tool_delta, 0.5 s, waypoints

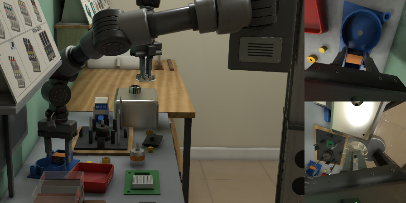R -18 353 1694, 0 100 0, 85 0 52, 14. L -281 549 1346, 0 100 0, -97 0 23, 52. Base. Camera 1333, 0 26 97, 100 -2 0

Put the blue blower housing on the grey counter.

R500500500500500500494 L500499500500500500516 B500500500
